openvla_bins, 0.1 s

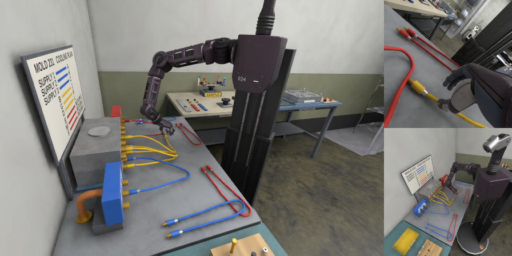R -149 37 1080, -2 86 51, 94 -15 29, 26, tips 13 20 104, 20 59 105, 5 59 105, -8 34 55, -18 33 50. Base. Camera 572, 7 -90 -44

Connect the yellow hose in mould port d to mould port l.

126 129 132 128 130 129 82 128 128 128 128 128 128 128 128 128 128 128 128 128 128 128 128 128 128
